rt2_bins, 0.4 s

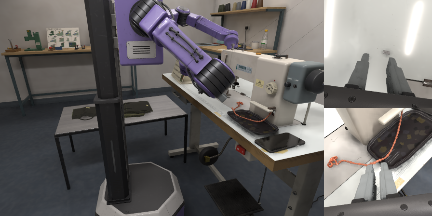R 391 -163 829, 68 -36 -64, -47 -88 0, 13. L 640 218 850, 28 5 -96, 14 -99 -1, 33. Base. Camera 12 -955 1127, 13 92 -38, 99 -14 -1

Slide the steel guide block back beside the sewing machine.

0 128 128 128 128 128 128 220 139 118 105 127 130 126 165 128 128 128
